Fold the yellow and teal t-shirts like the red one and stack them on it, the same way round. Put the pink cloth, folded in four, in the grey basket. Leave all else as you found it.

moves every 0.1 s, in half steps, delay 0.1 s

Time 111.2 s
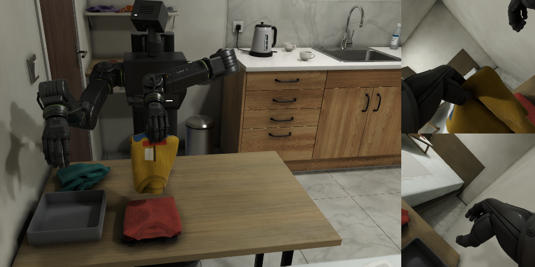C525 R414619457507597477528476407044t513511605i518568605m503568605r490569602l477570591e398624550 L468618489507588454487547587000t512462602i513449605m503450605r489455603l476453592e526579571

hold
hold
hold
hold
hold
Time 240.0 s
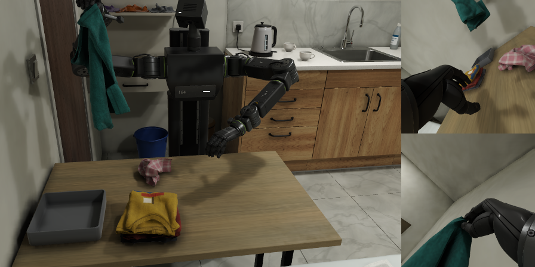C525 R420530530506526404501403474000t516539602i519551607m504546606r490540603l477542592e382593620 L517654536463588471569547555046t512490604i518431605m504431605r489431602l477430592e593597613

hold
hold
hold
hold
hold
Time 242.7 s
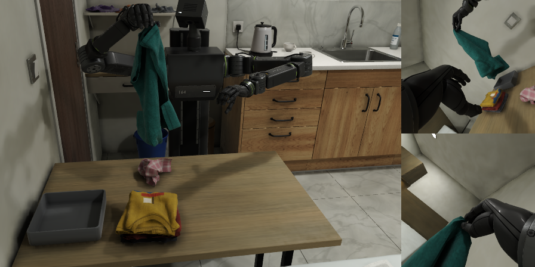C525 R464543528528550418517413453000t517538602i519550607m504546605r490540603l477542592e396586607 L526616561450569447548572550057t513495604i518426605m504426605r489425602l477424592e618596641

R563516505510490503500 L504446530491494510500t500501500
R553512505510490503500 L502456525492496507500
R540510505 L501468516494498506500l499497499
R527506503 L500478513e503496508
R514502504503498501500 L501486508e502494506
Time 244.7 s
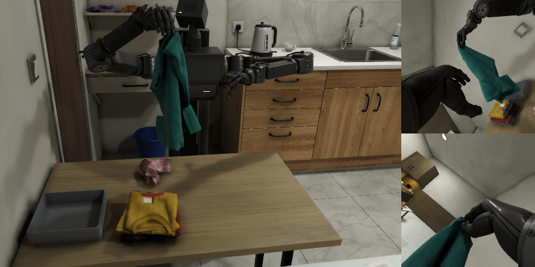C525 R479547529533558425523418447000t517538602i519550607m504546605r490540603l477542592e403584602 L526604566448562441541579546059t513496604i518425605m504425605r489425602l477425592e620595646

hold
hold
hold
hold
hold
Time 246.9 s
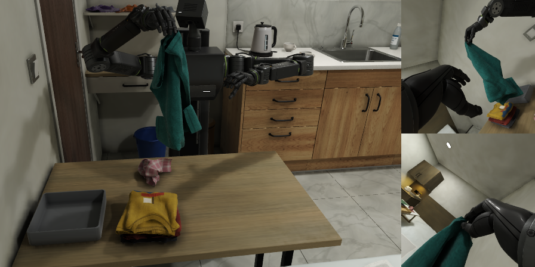C525 R480547531541558429528418450000t517538602i519550607m504546605r490540603l477542592e401584603 L531603565442559444530579553059t513496604i518425605m504425605r489425602l477425592e621598648

R510500522499472498500 L537490489518496532500
R512500521499472498500 L537490489518496532500
R514500523499472498500 L535488490518496532500
R514500523500472500500 L533488491518496532500
R514500523500472500500 L530488489518494532500
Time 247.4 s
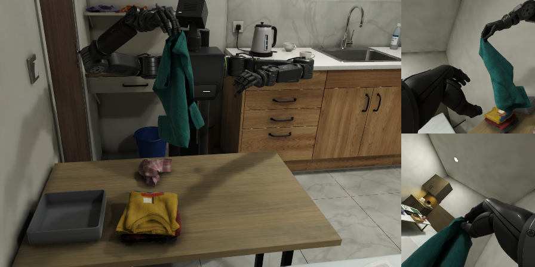C525 R483547535553556437536417457000t517538602i519550607m504545605r490540603l477542592e399586604 L537601562431552450512577563059t513496604i518425605m504425605r489425602l477425592e623603652

R515500524500472500500 L528488490518494532500
R515502524499474498500 L526488491518496532500
R516502526499474498500 L525488491517496530500
R516502526499472498500 L523488492517496530500
R517502526500472500500 L518488492519496529500
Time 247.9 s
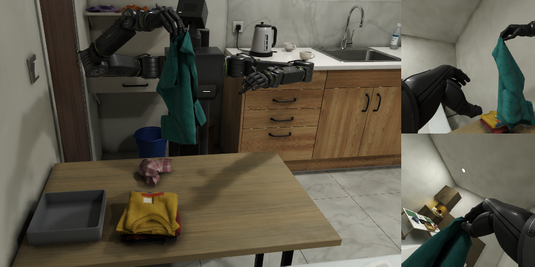C525 R486548539564556448543417464000t517538602i519550607m504545605r490540603l477542592e399588603 L543599560422542453495569572059t513496604i518425605m504425605r489424602l477425592e624607653

R517500526499470498500 L514488493521498529500
R520500527499470498500 L512488492524504526500
R520502527499468498500 L512488492526508521500
R520502527499468498500 L511486490527512518500
R521502529499466498500 L512484492527514518500
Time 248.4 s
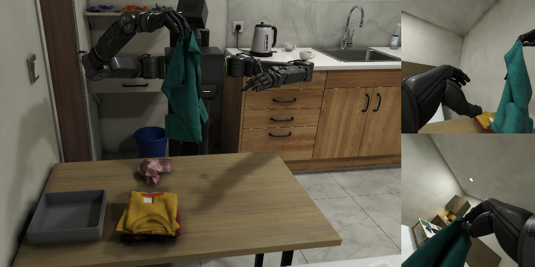C525 R490548544573556461549417473000t517538602i519550607m504545605r490540603l477542592e401592600 L546597558415534459483556581059t513496604i518425605m504425605r489424602l477425592e624605654

R521502531499466498500 L512484492527514518500
R523502530499466498500e527518480 L514484491527512518500
R524504532499466498500e529516479 L512484492529512517500
R526502531499466498500 L512484492529512515500
R526504533499466498500 L510484492529514515500
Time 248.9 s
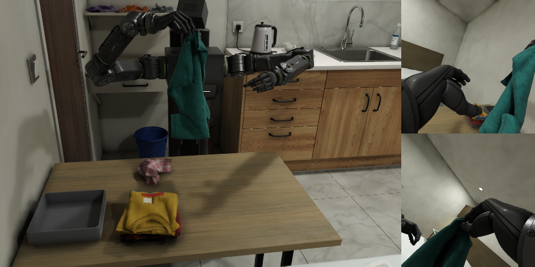C525 R495549550581555478553416485000t517538602i519550606m504545605r490540603l477542592e406596596 L548594557408529474486537592059t513496604i518425605m504425605r489424602l477425592e622590654

R527502535499466498500 L510486492529514515500e475440490
R529504534499466498500 L510486492529514515500
R529502534499468498500 L508486493529512515500
R529504534499468498500 L506486494527512516500
R528504533499470498500 L502486495524512515500
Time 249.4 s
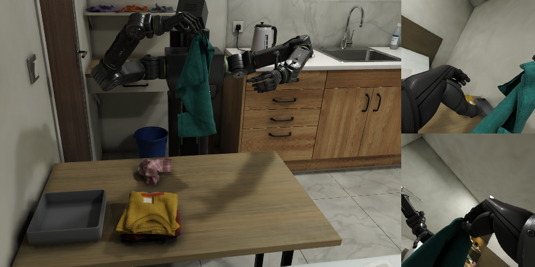C525 R501550557584554497554416498000t517538602i519549606m504544605r490540603l477542592e413599591 L549591555403523488492517598059t513496604i518425605m504425605r489424602l477425592e617578652

R523502530499474498500 L501488497522510514500
R519502525499480498500 L499490498518508511500
R513500519501486497500 L500492500513506508500
R509500514500490500500 L498494501508504506500
hold
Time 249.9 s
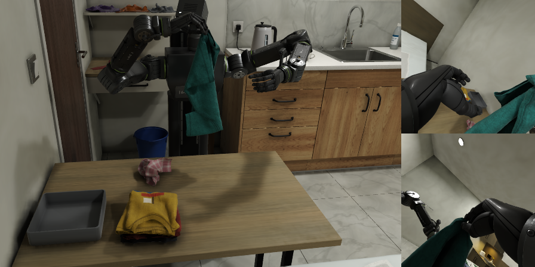C525 R505550562584553511552415507000t517538602i519549606m504544605r490540603l477542592e420601588 L550589554401515497498502600059t513496604i518425605m504425605r489424602l477425592e614573650

R502500506500496500500 L499498503503502501500
hold
L499498503
hold
hold
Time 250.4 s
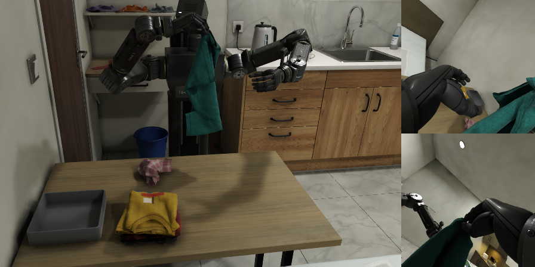C525 R506551563584553513552415508000t517538602i519549606m504544605r490540603l477542592e421601588 L550588554401514499499500600059t513496604i518425605m504425605r489424602l477425592e613572649

hold
hold
L496498499
L490498495500502500500t500499500r500501500l500499500
R499498503 L480496490501504502500i500501500m500501500
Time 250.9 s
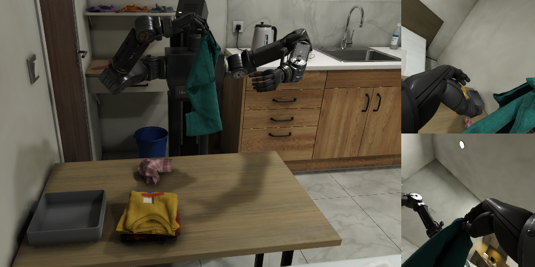C525 R506551563584553513552415508000t517538602i519549606m504544605r490540603l477542592e421601588 L550588554401514499499500600059t513496604i518425605m504425605r489424602l477425592e613572649

L469494483501506502500t500498500i500502500m500502500r500502500l499500500
L455490480499508503500t500495500l500501500
L443488475499512503500t500498500m500502500r500502500l500502500
L432488475499514504500t500495500i500502500r500502500l500502500
L424488476500516506500t501488499i499507500m500504500r500504500l500503500
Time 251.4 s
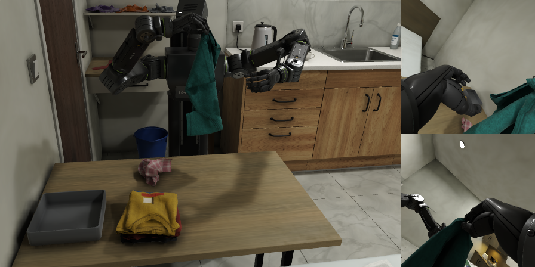C525 R506551563584553513552415508000t517538602i519549606m504544605r490540603l477542592e421601588 L544587551401513503503500600054t513493604i518427605m504427605r489426602l477426592e610571643

L421490479500516506500t500498500i500504500
L418492482500516506500t500493500i500505500m500504500r500503500l500503500
L418494488499514504500t499503500i500501500r500502500
L417496493501510502500i500501500m500502500r500502500
L420498500501508502500
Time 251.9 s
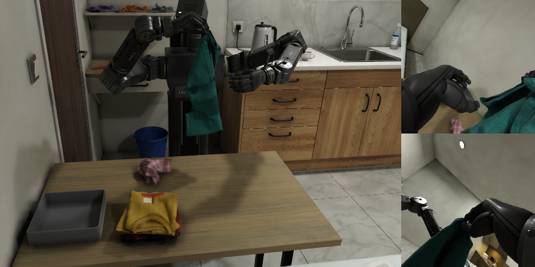C525 R506551563584553513552415508000t517538602i519549606m504544605r490540603l477542592e421601588 L529585547401509514514500599041t513486604i518433605m504431605r489431602l477430592e602571632

L424498507500506500500t500501500m500501500l500501500
L434500512m500501500r500501500
L448500514500504500500
L462500513
L474500511
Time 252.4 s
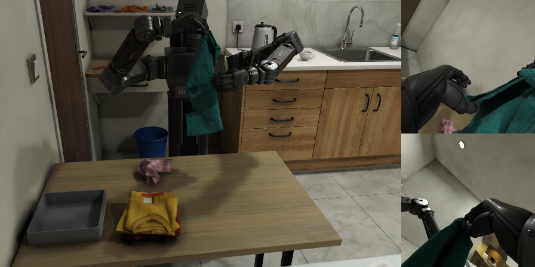C525 R506551563584553513552415508000t517538602i519549606m504544605r490540603l477542592e421601588 L515585547402509519519500598043t512489604i518433605m504433605r489432602l477431592e597571627

hold
hold
hold
hold
hold
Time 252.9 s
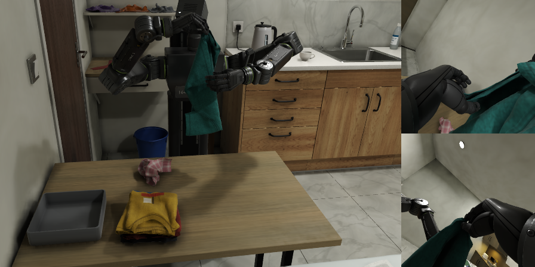C525 R506551563584553513552415508000t517538602i519549606m504544605r490540603l477542592e421601588 L511586548402509519520500598043t512489604i518433605m504433605r489433602l477431592e597572626

hold
hold
hold
hold
hold
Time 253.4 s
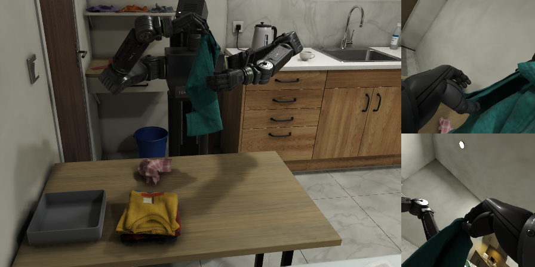C525 R506551563584553513552415508000t517538602i519549606m504544605r490540603l477542592e421601588 L511586549402509519520500598043t512489604i518433605m504433605r489433602l477431592e597572626

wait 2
Lt500497500i500503500m500503500r500503500l500503500
Lt500494500m500501500
Lt500499500i500501500r500501500l500501500
Lt500497500i500502500m500501500r500501500l500501500
Lt501489498i500507499m500504499r500503500l500503500
Lt500498500i500504500m500503500
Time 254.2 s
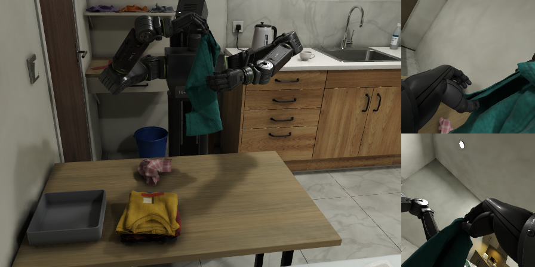C525 R506551563584553513552415508000t517538602i519549606m504544605r490540603l477542592e421601588 L511586549402509519520500598038t512485604i518435605m504434605r489435602l477433592e597572626

Lt500494499i500504499
Lt500504501i500499500m500501501r500504500l500503500
Lt500500501i500501500m500503500r500503500
Lt500499500m500501500r500505500l500505500
Lt500501500i500499500m500501500r500501500l500501500
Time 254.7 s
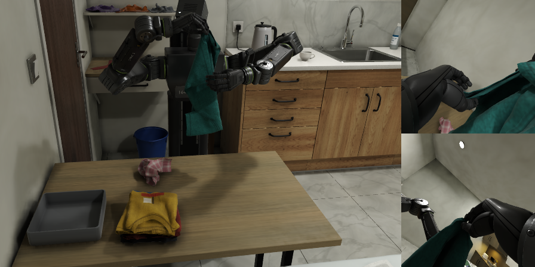C525 R506551563584553513552415508000t517538602i519549606m504544605r490540603l477542592e421601588 L511586549402509519520500598030t513481604i518440605m504438605r489440602l477438592e597572626

Lt500496499i500501500m500501500
Lt501489498i500505499m500504499r500501500l500501500
Lt500498500i500502500m500503500
Lt500496500i500502500m500502500r500504500l500504500
Lt499505502i500498501m500499501r500502500l500502500
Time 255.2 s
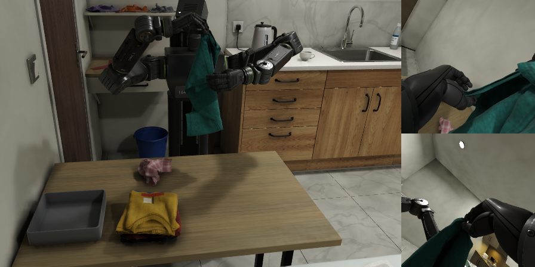C525 R506551563584553513552415508000t517538602i519549606m504544605r490540603l477542592e421601588 L511586549402509519520500598019t513474603i518443605m504442605r490442602l477441592e597572626

Lt500499500i500501500m500501500r500502500l500502500
Lt501490497i500506499m500504499r500503500l500503500
Lt500499500i500503500m500504500r500501500l500501500
Lt500497500i500501500m500501500r500502500l500502500
Lt500492498i500504499m500502499r500502500l500502500
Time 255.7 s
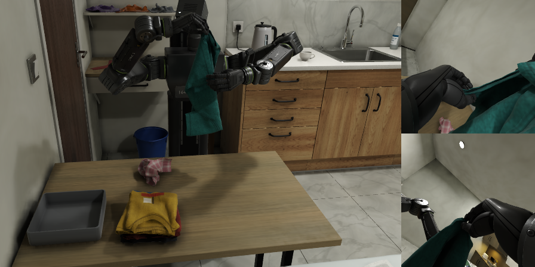C525 R506551563584553513552415508000t517538602i519549606m504544605r490540603l477542592e421601588 L511586549402509519520500598012t514470603i518446605m504445605r490446602l477444592e597572626

Lt501483494i500509497m500504498r500503500l500503500
Lt502480492i499511497m500506498l500503500
Lt502483492i499509497m500506499r500502500
Lt503483491i499511496m500505499r500502500l500502500
Lt503482490i500513495m500505498r500503500l500502500
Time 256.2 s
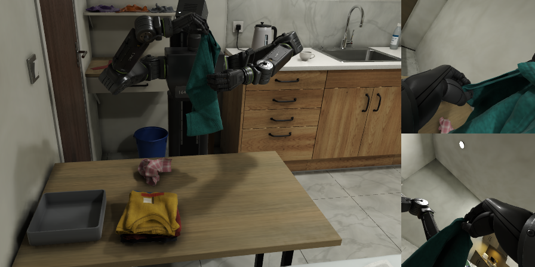C525 R506551563584553513552415508000t517538602i519549606m504544605r490540603l477542592e421601588 L511586549402509519520500598000t513461601i517450604m504450603r490449602l477448592e597572626

Lt503481489i500514495m500505498l500503500
Lm500505498r500502500
Li499515495
Lt503482490m500505499r500502500l500501500
Ll500501500
Lt504481490i498515494m501506498l500502500
Li498516493r500501500
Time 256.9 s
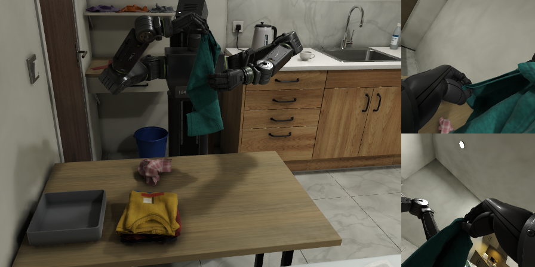C525 R506551563584553513552415508000t517538602i519549606m504544605r490540603l477542592e421601588 L511586549402509519520500598000t513458600i519450605m503452604r490454602l477452592e597572626

Lt504481489m501507497r500501500
Li498517493l500501500
Lr500501500
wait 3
L501496502498500501500
L504494501494500500500
L511490500489498500500e500500500
R497500503500502500500 L516484499482498498500e505502502
L525476498476496498500
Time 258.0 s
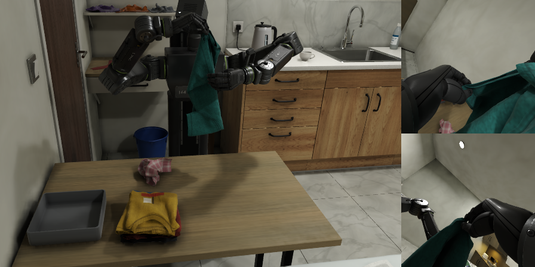C525 R506551563584553513552415508000t517538602i519549606m504544605r490540603l477542592e421601588 L512585548402509519519503598000t512458600i518449605m504452604r490455602l477454592e597572626

R495500504 L530472496470496498500
R494500502500502500500 L538468493465496497500
R494500502 L540464494461496497500
R494500502500502500500 L540462494458494495500
R494500502500502500500 L539460497456494496500
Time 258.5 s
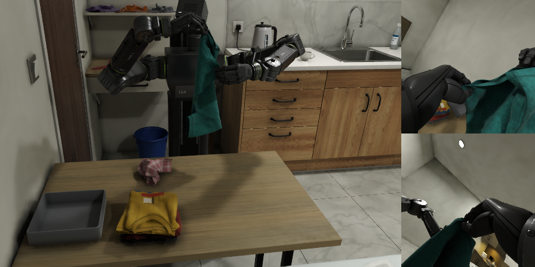C525 R505551563584553512552415507000t517538602i519549606m504544605r490540603l477542592e420601588 L519579547402515514517524596000t513458600i518449605m504452604r490455602l477454592e600574628

R492500503 L538460499456494496500
R492502503500502500500 L536462500456494496500
R492502503500504500500 L533462503456496496500
L531464504456496496500
R494500502 L530462507456500494500
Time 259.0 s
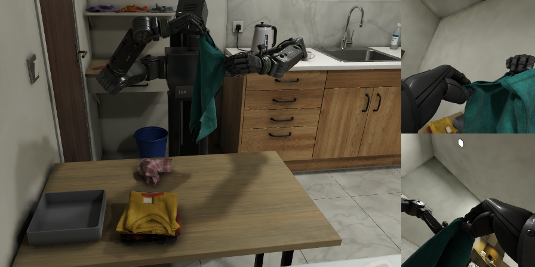C525 R504551563584553510552415506000t517538602i519549606m504544605r490540603l477542592e418602589 L526572546402521505515550585000t513458600i518449605m504452604r490455602l477454592e604578629

R494500502499502503500 L528464507457502492500
R494502500 L528464507457504492500
R494502500499502503500 L526464508457506492500
R492502501 L524464509457506492500
R492500501501504502500 L524464509458506489500
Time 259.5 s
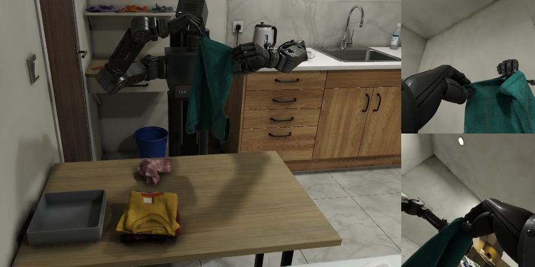C525 R503552562584554509553416506000t517538602i519549606m504544605r490540603l477542592e417602589 L532566546403526499519572567000t513458600i518449605m504451604r490455602l477454592e605580629

R494500500 L522464509458506489500
R494500500 L523464511458506489500e486492490
R494502500499502503500 L521464512458506489500
R494502500 L519466512456506490500
R494502500499502503500 L517466513456506490500
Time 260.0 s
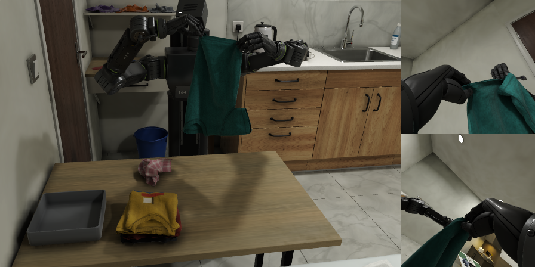C525 R502552562583555508554416505000t517538602i519549606m504544605r490540603l477542592e416602590 L536559548406533495527586543000t513458600i518449605m504451604r490455602l477454592e603579628

R494502500 L517466513459506491500
R494502500500504500500 L517468513461506490500
R494500500 L513470514463506492500
R494500500 L511474513468504492500
R496500501501502502500 L508478512473504495500
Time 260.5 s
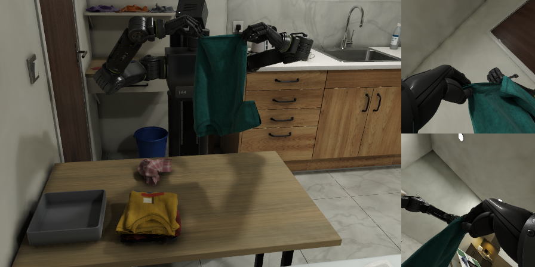C525 R501553561583555506555417504000t517538602i519549606m504545605r490540603l477542592e415602590 L539553549408536489534592517000t513458600i518449605m504451604r490455602l477454592e601578626

R496500501 L505484509480502496500i499518493
L505490507486502496500
L502494506
Lr500501500l500501500
Lt502481489
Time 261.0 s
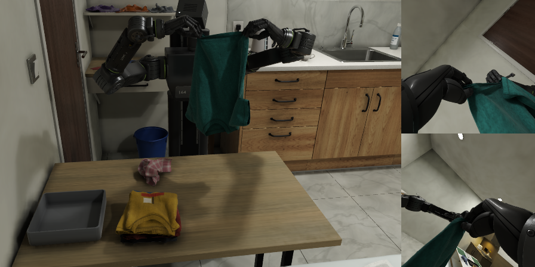C525 R500553561583556506556417503000t517538602i519549606m504545605r490540603l477542592e415602590 L540551550408538486537593506000t514458600i521450605m504452604r490455602l477454592e600577625

Lm500507497
hold
Lm500508497
Lt502481488
hold
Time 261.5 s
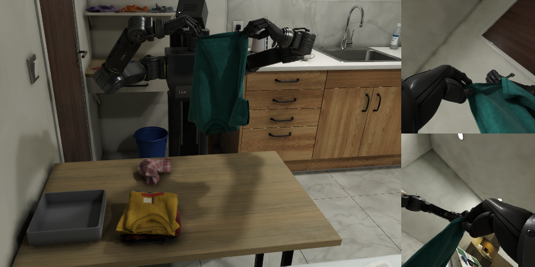C525 R500553561583556506556417503000t517538602i519549606m504545605r490540603l477542592e414602590 L540551550408538486537593506000t514457601i521450606m504452604r490456602l477455592e599577625

Li496518492r500501500
hold
Ll500501500
Lt502481489i492515494
hold
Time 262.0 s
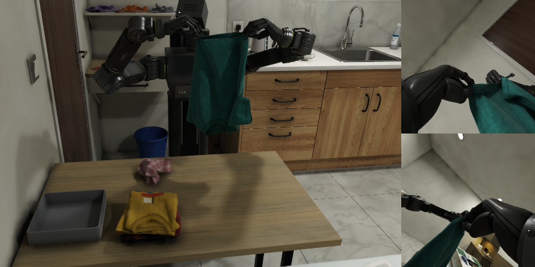C525 R500553561583556506556417503000t517538602i519549606m504545605r490540603l477542592e414602590 L540551550408538486537593506000t514457600i525454605m503453604r490457602l477455592e599577625

hold
Li497517492m501510495
Li498518492r500501500
Lt505481488m501511495
Li492512494l500501500
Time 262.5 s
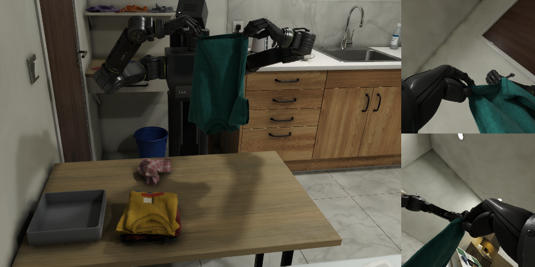C525 R500553561583556506556417503000t517539602i519549606m504544605r490540603l477542592e415602590 L540551550408538486537593506000t513455600i524456604m503451605r490457602l477456592e599577625

Ri497478490
Li494513494
Li498516493
Rl500499500
hold
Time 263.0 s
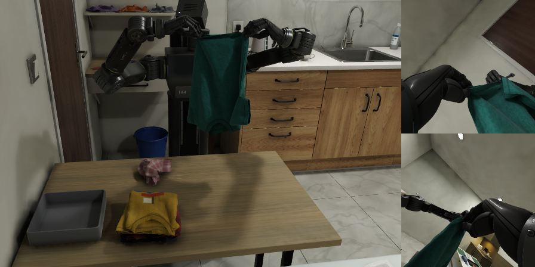C525 R500553561583556506556417503000t517539602i520549606m504544605r490540603l477542592e414602590 L540551550408538486537593506000t509454600i519453605m502449607r490458602l477456592e599577625

Lt507482489
hold
hold
hold
hold
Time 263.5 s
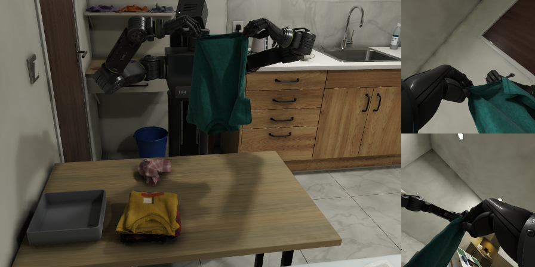C525 R500553561583556506556417503000t517539602i520549606m504544605r490540603l477541592e414602590 L540551550408538486537593506000t510455600i520454605m502449607r490458602l477456592e599577625

hold
hold
hold
hold
hold
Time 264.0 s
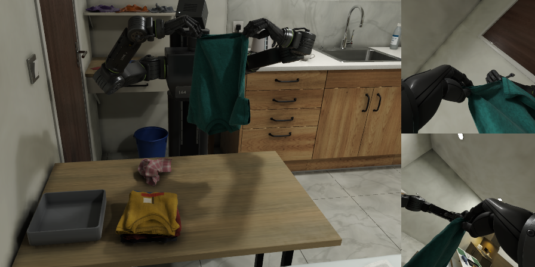C525 R500553561583556506556417503000t517539602i520549606m504544605r490540603l477541592e414602590 L540551550408538486537593506000t510455600i520454605m502449607r490458602l477456592e600577625

hold
hold
hold
hold
hold
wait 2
